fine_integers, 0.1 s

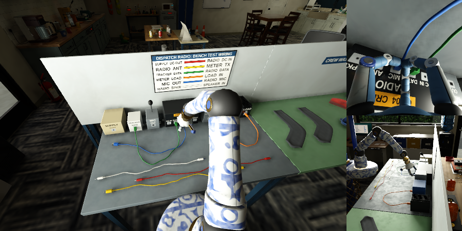R 657 -35 37, 41 3 -91, 11 99 9, 3, tips 0 -17 133, 4 0 132, -5 6 134. Base. Head -10 42. Camera 22 136 721, 73 -13 -67, -17 -99 0
65656,-3499,3679,1712,27103,864,318,0,-1681,13272,402,-28,13163,-462,644,13365,0,0,0,-1730,7345

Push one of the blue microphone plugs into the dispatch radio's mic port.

66239,-3464,3795,1700,26458,1107,0,0,-581,12672,-797,-423,12269,838,-456,12165,0,2,2,-1728,7344
